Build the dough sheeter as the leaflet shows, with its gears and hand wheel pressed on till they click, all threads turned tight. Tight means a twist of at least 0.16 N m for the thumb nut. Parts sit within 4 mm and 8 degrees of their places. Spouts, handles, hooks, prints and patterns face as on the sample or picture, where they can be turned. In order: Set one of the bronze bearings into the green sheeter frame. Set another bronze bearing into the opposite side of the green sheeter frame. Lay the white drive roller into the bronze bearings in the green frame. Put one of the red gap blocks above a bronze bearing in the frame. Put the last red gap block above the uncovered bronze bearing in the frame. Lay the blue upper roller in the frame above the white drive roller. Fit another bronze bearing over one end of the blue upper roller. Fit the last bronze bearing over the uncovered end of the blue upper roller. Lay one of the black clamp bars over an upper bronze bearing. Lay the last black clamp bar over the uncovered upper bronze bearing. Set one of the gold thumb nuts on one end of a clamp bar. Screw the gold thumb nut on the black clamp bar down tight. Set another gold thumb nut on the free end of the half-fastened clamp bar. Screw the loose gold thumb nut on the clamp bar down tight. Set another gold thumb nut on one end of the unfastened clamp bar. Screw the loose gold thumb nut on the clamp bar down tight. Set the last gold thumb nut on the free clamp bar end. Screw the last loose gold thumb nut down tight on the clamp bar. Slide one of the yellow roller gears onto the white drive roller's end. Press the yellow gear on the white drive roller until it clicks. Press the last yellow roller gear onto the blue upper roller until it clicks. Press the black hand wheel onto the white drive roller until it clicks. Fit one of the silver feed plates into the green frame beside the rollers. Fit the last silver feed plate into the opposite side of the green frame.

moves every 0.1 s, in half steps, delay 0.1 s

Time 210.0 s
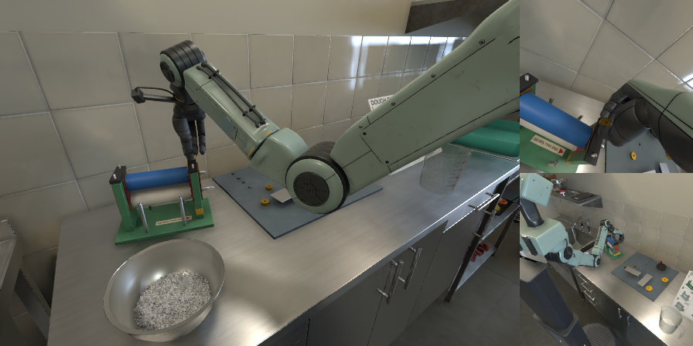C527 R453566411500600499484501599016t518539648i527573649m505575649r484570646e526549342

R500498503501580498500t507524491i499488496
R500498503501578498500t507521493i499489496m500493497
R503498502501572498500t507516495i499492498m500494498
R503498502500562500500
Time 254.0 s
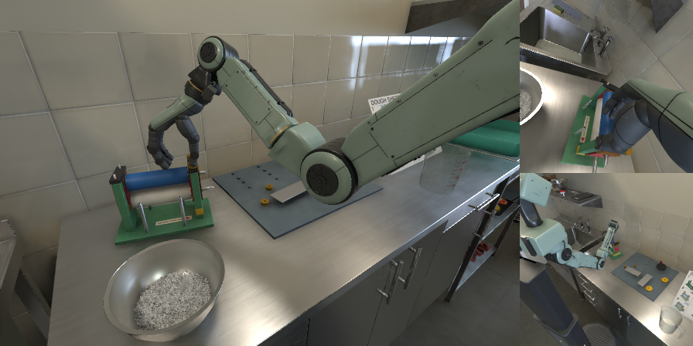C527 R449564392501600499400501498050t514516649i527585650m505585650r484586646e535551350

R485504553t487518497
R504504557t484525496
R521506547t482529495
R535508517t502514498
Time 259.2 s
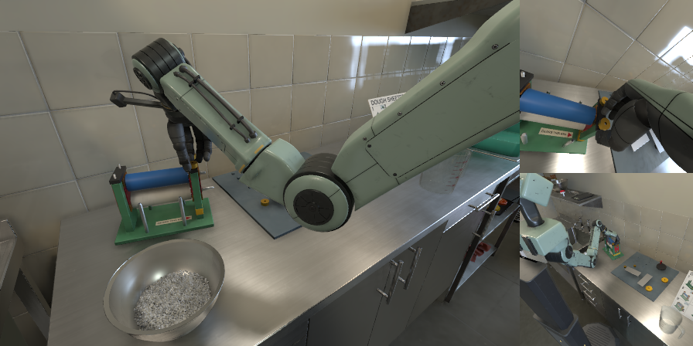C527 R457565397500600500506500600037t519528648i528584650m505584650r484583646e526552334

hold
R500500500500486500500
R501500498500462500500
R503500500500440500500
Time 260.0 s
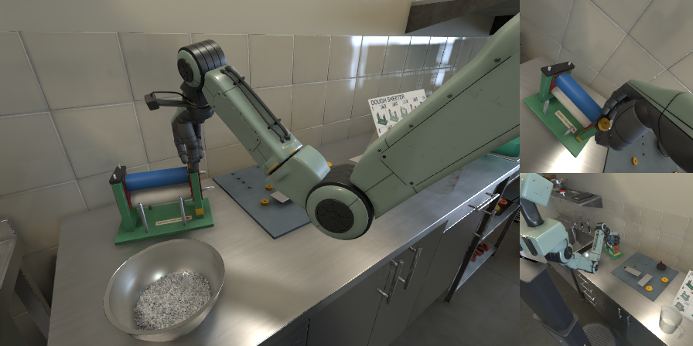C527 R457565397501600500443500582038t519527649i528584650m505585650r484586646e535558336

R503500500499414502500
R503500500499414502500
R502500501499414502500
R499500504499412502500r500506501
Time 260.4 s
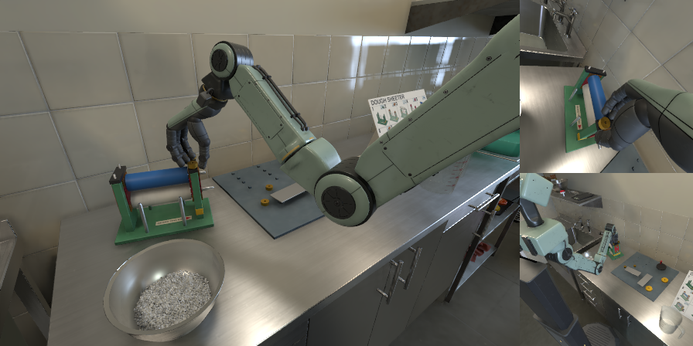C527 R458565396500600501405500530038t519527649i528584650m505585650r484582645e541558343

R499502504497420500500
R500500503497432500500r500501500
R503498500498456499500
R503498500500482500500r500499500
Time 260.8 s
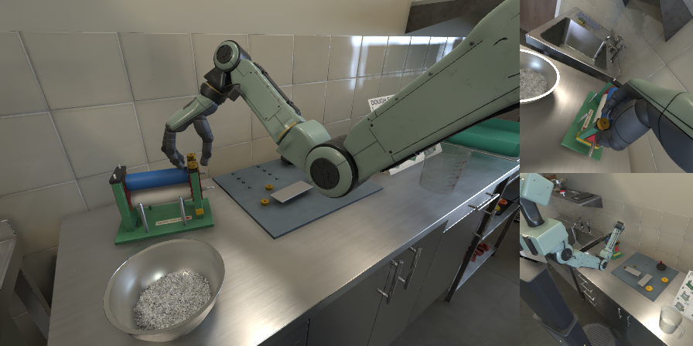C527 R458566397500600500403500475038t519527649i528585650m505585650r484587646e538551354

hold
Rt500502500i500499500m500499500
Rt500505500i500495500m500496500r500496500
Rt500508500i500492500m500492500r500492500
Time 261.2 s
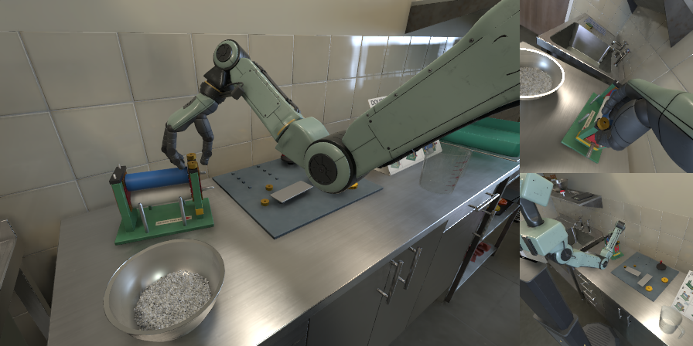C527 R458565397500600500404500471037t519528649i528584650m505585650r484586646e538549356

Rt500510500i500490500m500490500r500490500
Rt500505500i500494500m500495500r500494500
Rt500504500i500495500m500495500r500494500
Rt501506498i499495498m500499499r500494500
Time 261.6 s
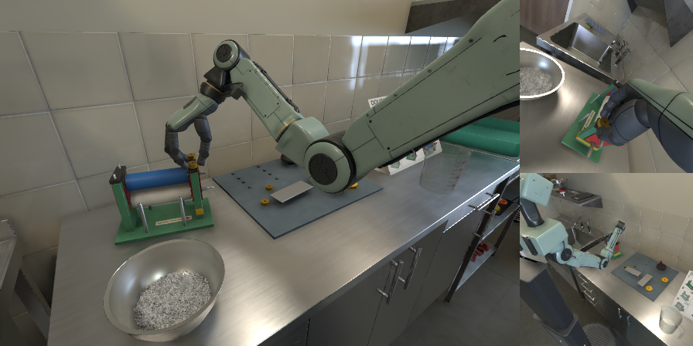C527 R458565397500600500404500471020t519536649i528576651m505575650r484576646e538549356

Rt502517494i499490496m500496498
R500500500500502500500t503524491i499486495m501495497
R498498499500516500500t503524492
R498498499500536500500t503527490i499483494m501494497
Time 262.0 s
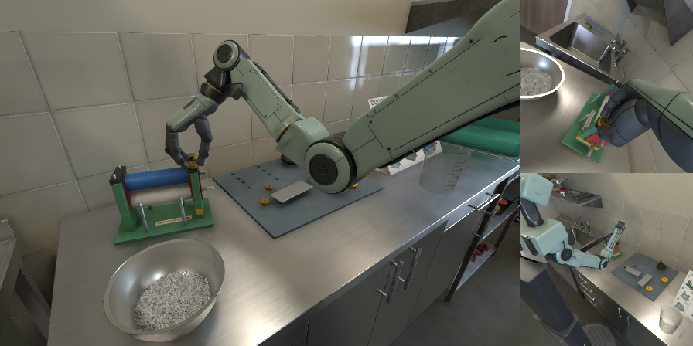C527 R458566397500600500404500473016t520539648i527575650m505574649r484571646e538549355

R497498498500558500500t503528489i499482493m500493497
R497498498500572500500r500499500
R496498499500578500500t504528490i499482494m500493498
R496498499502580501500t504527490i499483494
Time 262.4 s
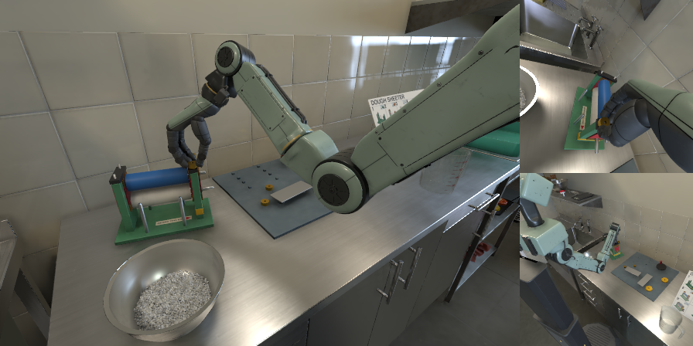C527 R458566397500600499402500519016t518539648i527574650m505573649r484570646e540555348

R494498501503580500500t504526491i499484495
R494498501501580498500t504524492i500485495m501494498
R494498501503572500500t504522493i500486496
R496500502503560500500t504521493i500487496m500495498
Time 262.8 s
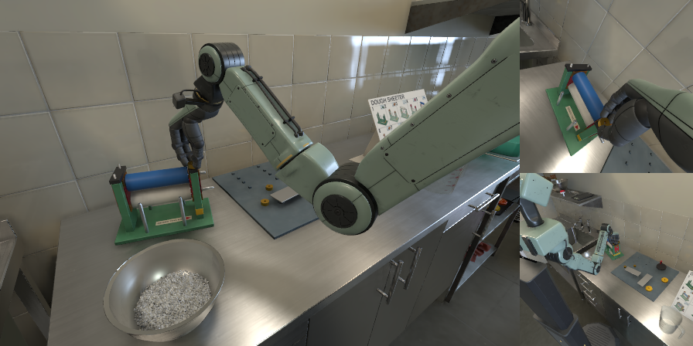C527 R458566397500600499429501571016t518538648i528574650m505574649r484570646e539559339

R497498500500538500500t505520494i499489497
R497498500500516500500t505518495i499490497
Rt505517495i499490497m501496498
Rt506516495i499491497
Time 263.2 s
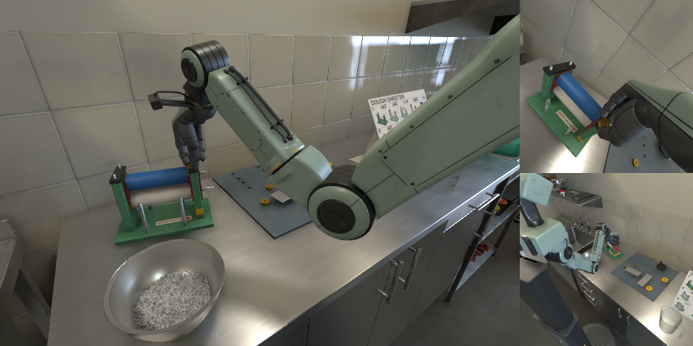C527 R457566397500600500448500585017t517538648i528573650m505574649r484570646e536558336

Rt505515496i499492497m501497499
Rt502507499i500496499m500498500
Rt499500500i501500500m499500500
Rt500499500i500501500m499500500r500501500
Rm500501500
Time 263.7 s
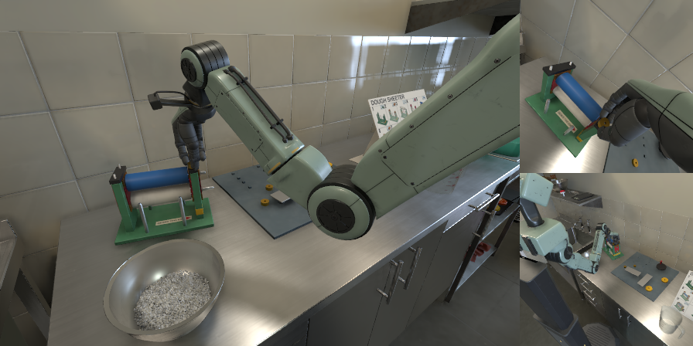C527 R457565397500600500448500585019t517536649i528574650m505574650r484570646e536558336

Rt501500500i500501500m500501500r500502500
Rt501499500i500502500m500503500r500503500
Rt501495500i500506500m500506500r500507500
Rt502491499i499509500m500509500r500511500
Rt502492500i499508500r500511500
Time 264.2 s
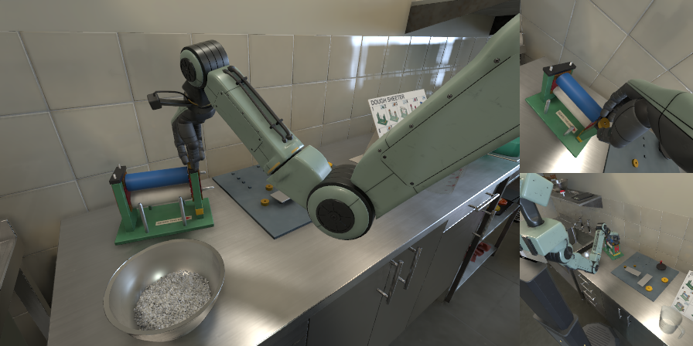C527 R457565397500600500448500585027t517532649i528579650m505579650r484575646e536558336

Rt501496500r500509500
Rt501499500
hold
R500500500500484500500
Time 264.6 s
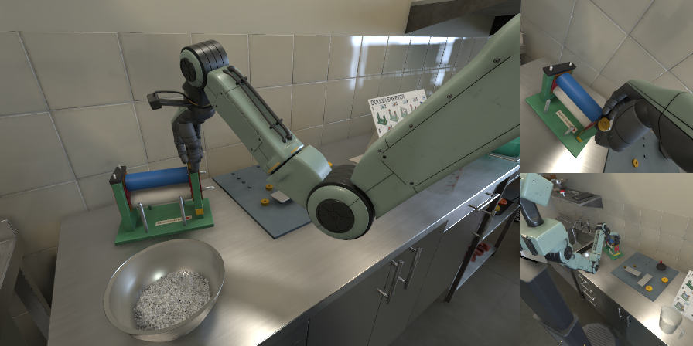C527 R457565397500600500448500585039t519527648i527585650m505585650r484586646e536558336

R500500500500462500500m501501500
R502500501500444500500
R504500501500430500500
R504500501500422500500
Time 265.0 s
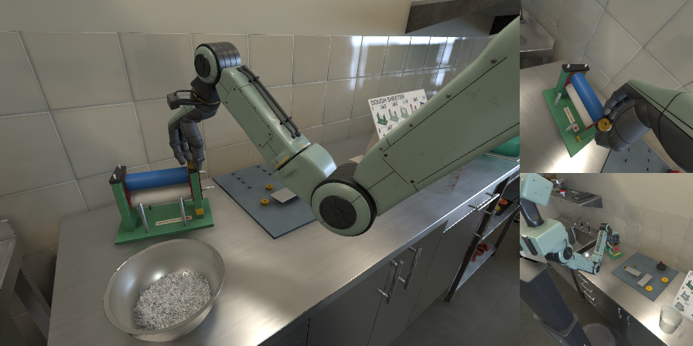C527 R457565397501600500423500564039t519527648i527585650m505585650r484586646e538559339

R502500501499420502500
R497500500499418502500
R499502502497418500500r500507501
R500502503497428500500r500502500
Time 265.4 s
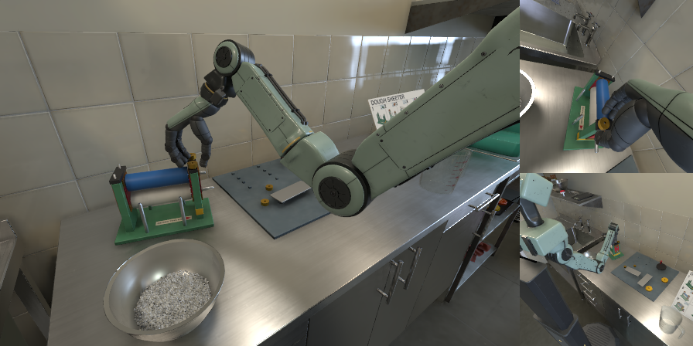C527 R458565396500600501400500508039t519527648i527585650m506585650r484585646e540556347

R503498502499442502500
R503498500499462502500r500499500
hold
hold
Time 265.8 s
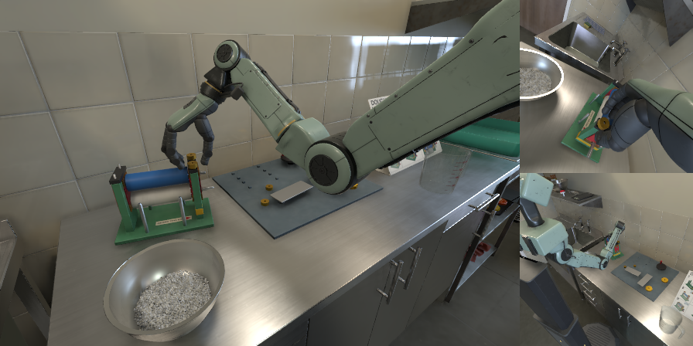C527 R458565397500600500404500471039t519527648i527585650m506585650r484586645e538549355

Ri500499500
R500500500t500503500i500495500m500496500r500496500
Rt500507500i500492500m500493500r500493500
Rt500510500i500490500m500490500r500490500
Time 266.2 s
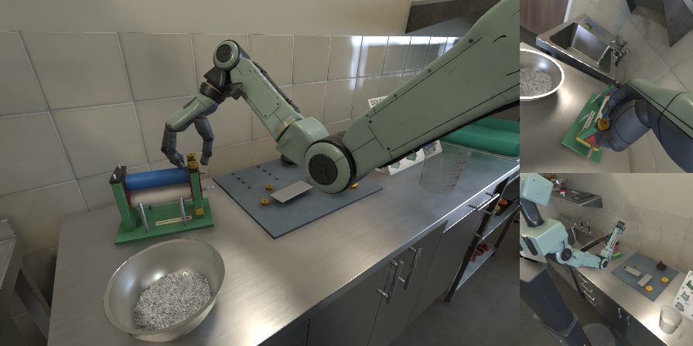C527 R458565397500600500404500472036t520528648i527582650m506584650r484584645e538549355

R500500500t500510500i500494500m500490500r500495500
Rt500503500i500495500m500495500r500495500
Rt500499500i500498499m499500500r500495500
Rt501512496i500490497m500498498r500494500
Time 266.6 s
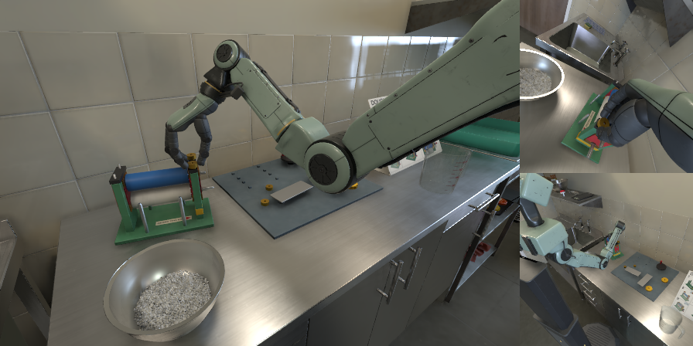C527 R458565397500600500404500472020t520535649i527575651m506574650r484576645e538549356

Rt503525491i500484494m500494497
hold
Rt502521493i499486495m500496498
R498500499500514500500t502521493i499485495m500496498
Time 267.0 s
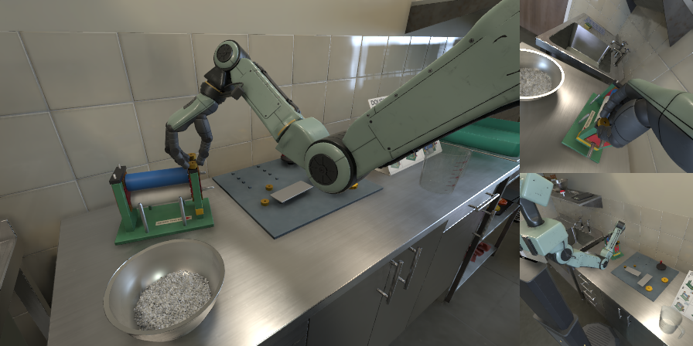C527 R458565397500600500404500472016t520538647i528574650m505573649r484571645e538549356

R498500499500536500500
R497500500500558500500t503524491i499484494m501495498
R496500499501572498500t504526491i498483494m501494498
R496500499501578498500t505528489i498482493m501493497
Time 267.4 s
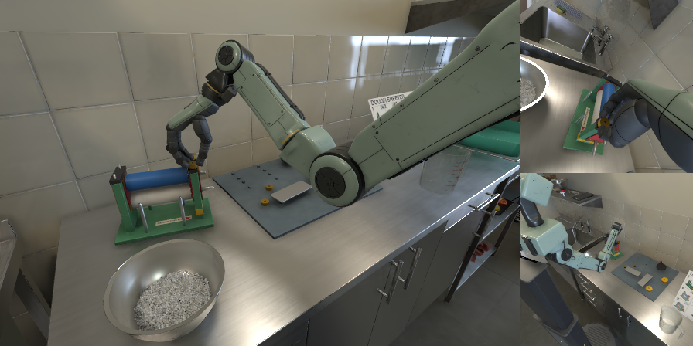C527 R458565397500600499400500504016t518538647i528573650m505574649r484571645e540553351

R496500499502580501500t506529489i499481493m500491497r500498500
R496500502502580501500t507528490i499482494r500497500
R496500502500580500500t508527490i499483494
R496500502501572498500t508526491i498484494m501492497
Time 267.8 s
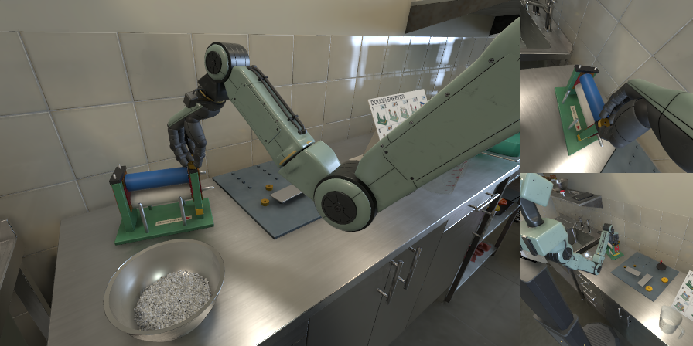C527 R457565396500600499420500560015t516538647i528572650m505574649r484569645e540558341

R496502502503560500500t508523492i499485495
R499500502503538500500t508521493i499487495m500493497
R499500502501516498500t508520494i499488496m500494498
Rt508519495
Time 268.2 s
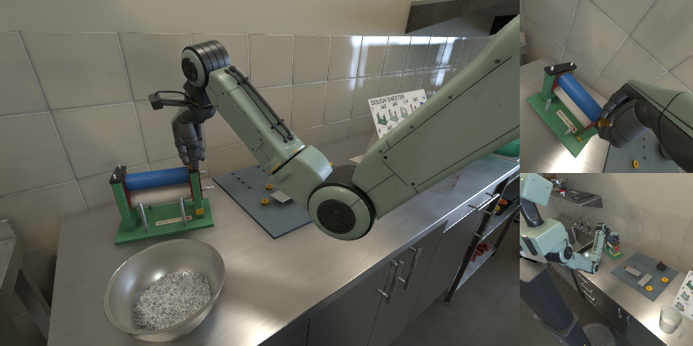C527 R457565397500600500447500585016t517538648i528572650m505574649r484568645e536558336

Rt508519495
Rt508518495i499489496m500495498
R499502502500520500500t508517495i499490497
R499502502500548500500t508516495
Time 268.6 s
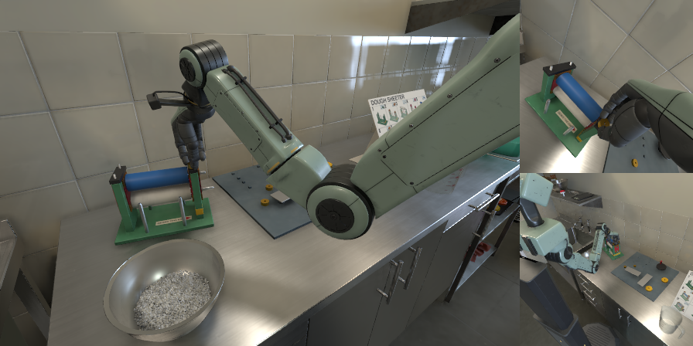C527 R457565397500600500449500586016t518537648i527572650m505573649r484568645e536558336

R497502500500568500500
R496502502500582500500t507517495
R498500503501584498500
R499500502501576498500t508519494i500488496
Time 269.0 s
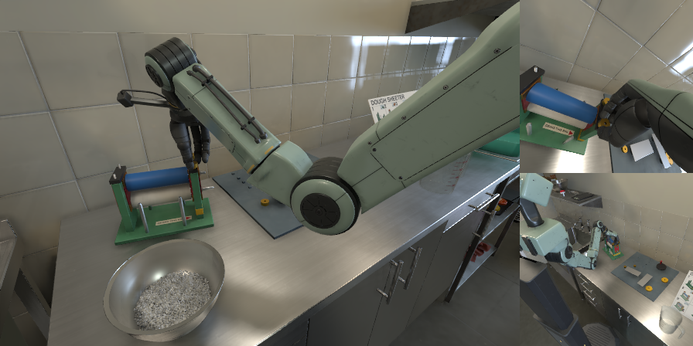C527 R457565397499600499500501600016t518537648i527573650m505573649r484568645e528554334

R499502502501554498500
R499500502501526498500
R500500500
Rt504517495m501492497
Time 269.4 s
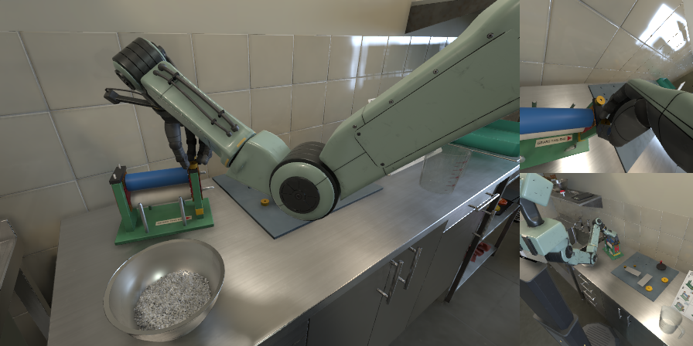C527 R456565397500600500532500595014t522539648i528571650m504575650r484568645e521547335

hold
Rt501508498i499495499m500496499
Rt499500500i500499500m499500500
Rt500499500i500501500m500501500r500501500
hold
Rt501500500i500501500m500501500r500502500
Rt500499500i500501500m500501500r500502500
Rt500495500i500505500m500505500r500506500
Rt499492500i499510499m500506500r500510500
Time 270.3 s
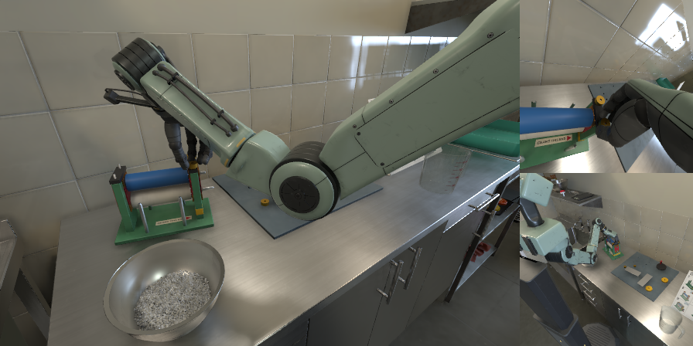C527 R457565397500600500532500595019t522537648i528574650m504577650r484570645e520547335

Rt498493500i499510499m501504500r500511500
Rt498497501i499505500r500508500
hold
Ri500498501
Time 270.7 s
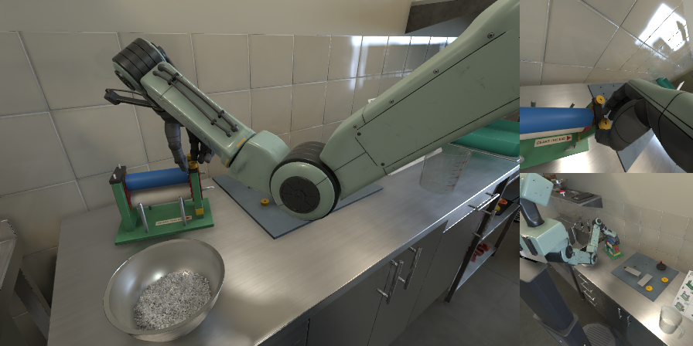C527 R457565397500600500532500595034t520530649i527583650m505582650r484582645e520547335

Ri500499500
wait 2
R500500500500476500500t500498500i500502500m500503500r500503500
R500500500500452500500t500497500i500503500r500504500
R501500498499434502500
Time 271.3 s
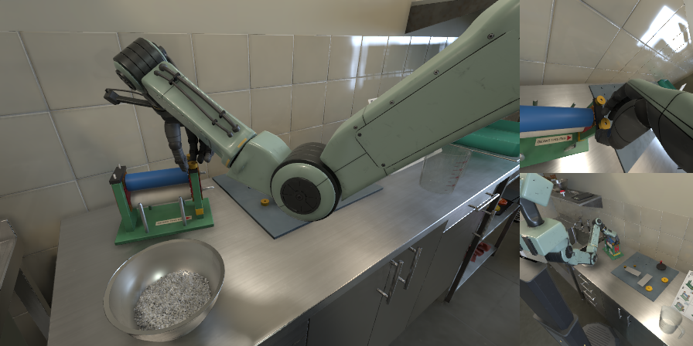C527 R456565397500600500525500597033t520530649i527583650m505582650r484583645e522549334

R502500497499424502500
R504500498500418500500
R503500500500418500500
R500500500499430502500
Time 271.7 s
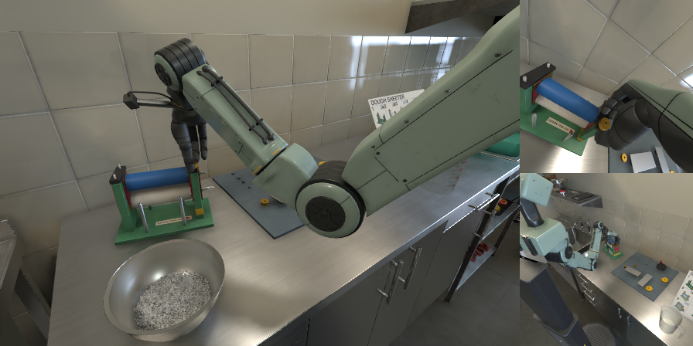C527 R457565397501600500470500595039t520527649i527585650m505585650r484586645e532556335

R500502500499446502500
R501504498499468502500
R502504501
hold
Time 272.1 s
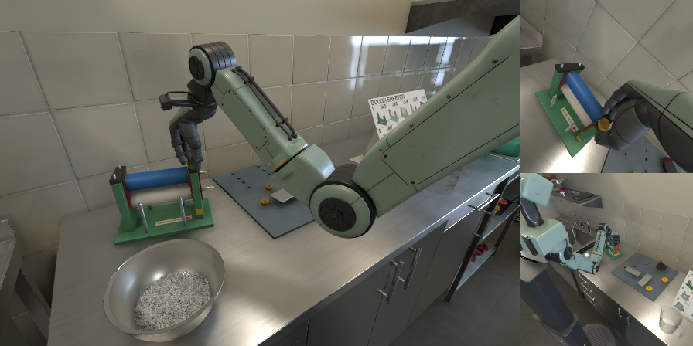C527 R457566397501600500434500575039t520527649i527585650m505585650r484586645e538559338

R500502500
Rt500504500i500498500m500498500r500498500
Rt500507500i500495500m500495500r500495500
Rt500510500i500491500m500491500r500491500
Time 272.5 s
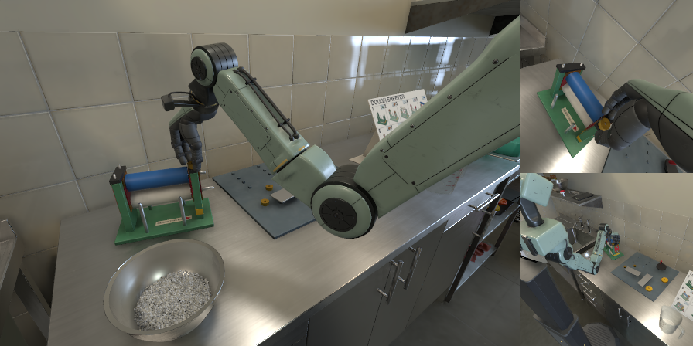C527 R457566397500600500433500575036t520529649i527584650m505584650r484585645e538559338

Rt500511500i500490500m500489500r500490500
Rt500505500i500489500m500493500r500489500
Rt500499499i500495500m500495500r500495500
Rt500509498i500496499m500497499r500495500
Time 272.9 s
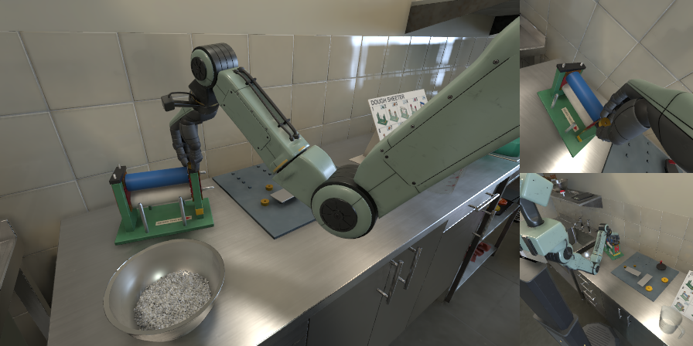C527 R457566397500600500434500575019t520536650i527574651m505575651r484573646e538559338

Rt502525492i500490496m500493497r500496500
Rt504538486i500483493m500491496
Rt504539483i499481492m501490495
R499498502500504500500t503536485m501488495
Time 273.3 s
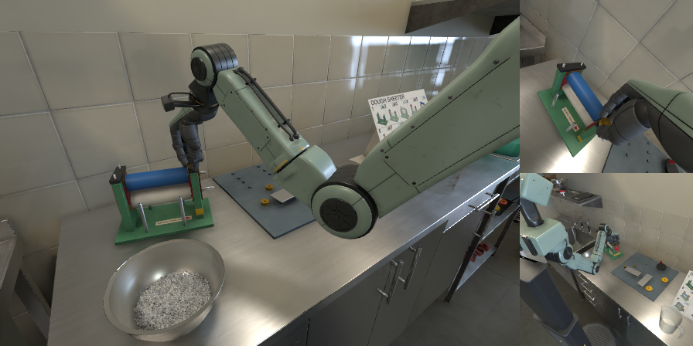C527 R457566396500600500434500575015t520539649i528572650m505574650r484569646e538559338

R498498503500524500500t503534486i499483493r500499500
R498498503500544500500t503532487
R498498503502554501500t504531488i499485494m501488495
R499498504502552501500t505529489i498487495m501489495
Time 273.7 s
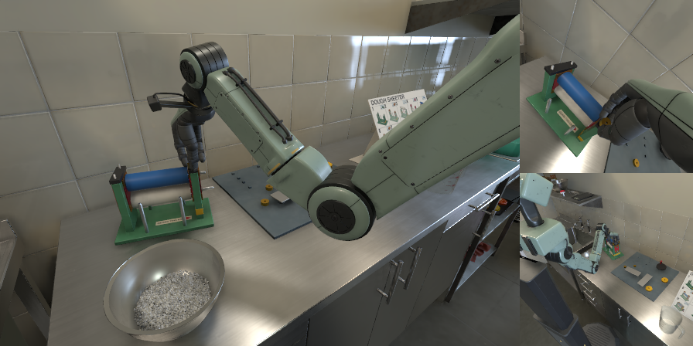C527 R457566396500600499452500588014t517539649i529571649m505575650r484568646e536558336

R499498504501532498500t508528490i498488496
R501498506501512498500t510527491i498489496
R504498505500504500500t512527491
hold
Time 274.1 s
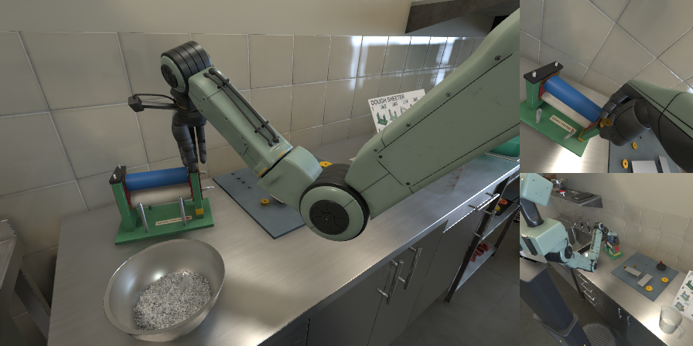C527 R456566396500600500469500595015t513539648i528570649m506576650r484567646e533557334

Rt510521494i499492498m500491497
Rt503507498i500497499m500497499
Rt499500500i501500500m500501500
Rt500499500i500500499r500501500
Ri500501500m500501500r500502500
Rt501500500i499501500m500501500
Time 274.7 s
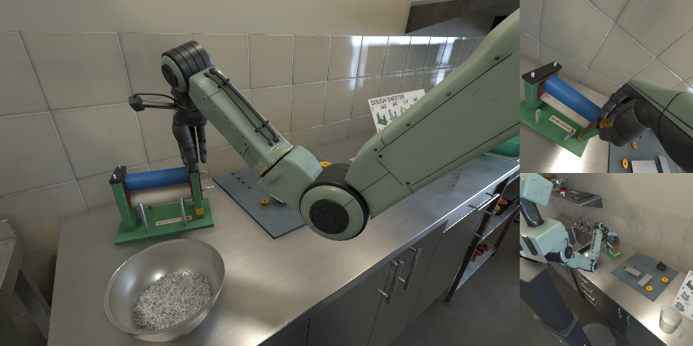C527 R457566397500600500470500595019t513536649i528572649m506577650r484568646e533557334

Rt500498499i500503500m500503500r500504500
Rt502494499i499508500m500506500r500509500
Rt504490499i499513500m500509500r500514500
Rt505492500
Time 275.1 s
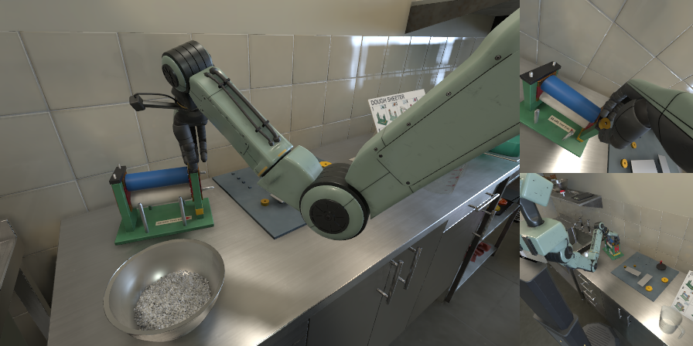C527 R457566397500600500470500595028t515532648i527578649m506581650r484575645e533557334

Rt503496500i500505500r500509500
Rt502500501m500501500r500504500
Rm500500499
hold
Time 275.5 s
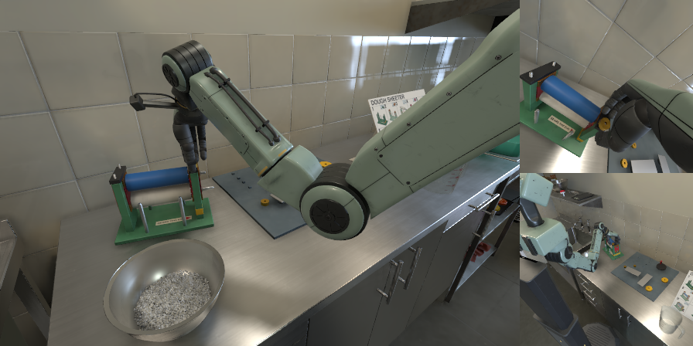C527 R457566397500600500470500595040t519526649i527585650m505586650r484586646e533557334

hold
R500492500m500499500
R500480500
R500462500
R503454502500498500500t500501500r500499500
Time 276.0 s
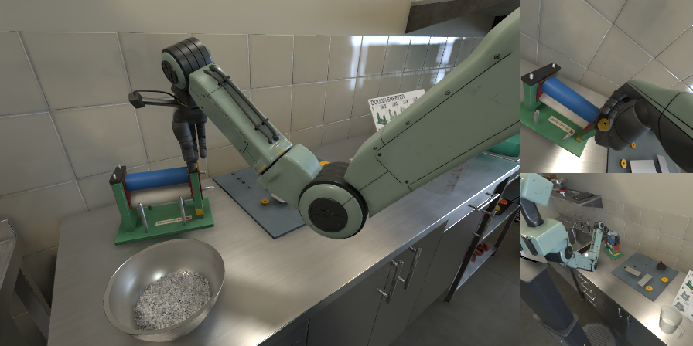C527 R457564397500600500470500595039t519527649i527585650m505585649r484586646e532556335

R525474517500492497500i500499500m500499500
R549506535498486496500
R568536546496482495500
R580558546496478495500
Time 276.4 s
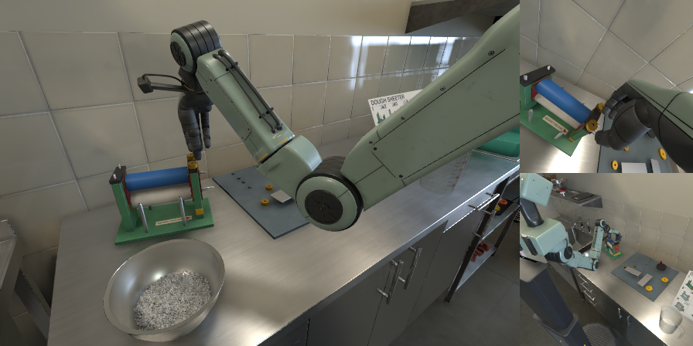C527 R462559400502600500464501593038t519528649i527585650m506584649r484585646e533556338

R582568540500478497500
R581572535501480498500
R579578526500482500500
R579582519499484502500
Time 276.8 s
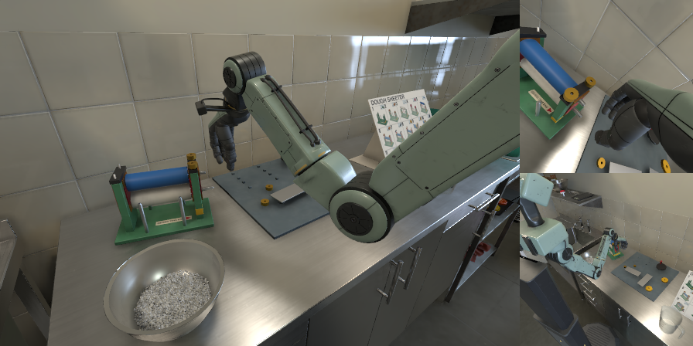C527 R480573410504600499450503586037t519528649i527584650m506584649r484585646e549564339

R577580512500486503500
R570574508502488504500
R558562501502492504500
R547548496500494503500
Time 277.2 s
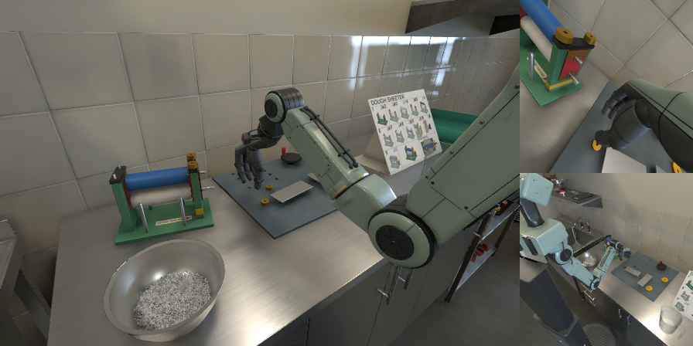C527 R496591413502600500440502580037t519528649i527584650m506584649r484585646e565571331

R531532497500496503500
R518518498
R508508499
R503502500500500500500
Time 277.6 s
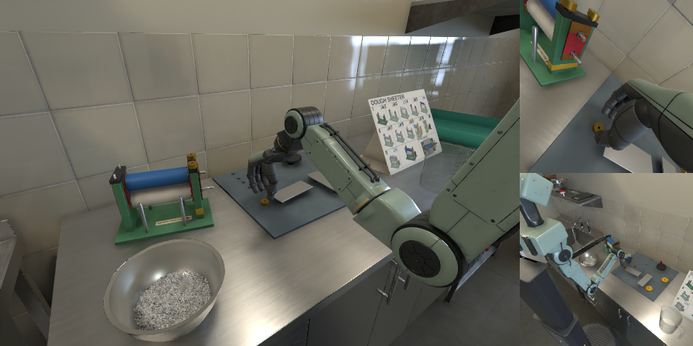C527 R504598413500600500437500578037t519528649i527584650m506584649r484585646e571573326

R500500500
hold
hold
R500508500
R500516500
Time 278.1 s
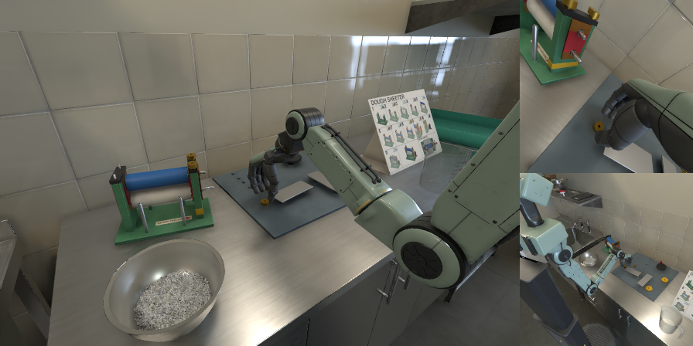C527 R504599413500600500437500578037t519528649i527584650m506584649r484585646e571574326

R500526500
R500530500
R500526500
R500518500
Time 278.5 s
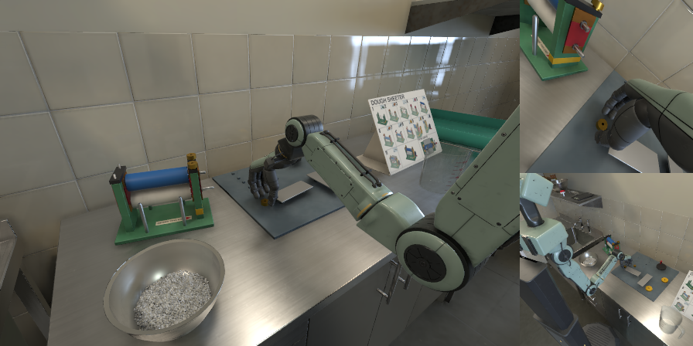C527 R504604413500600500437500578037t519528649i527584650m506584649r484585646e572574324

R500508500
hold
hold
Rt500504500i500498501m500497501r500496500
Rt500508500i500494501m500494501r500493500
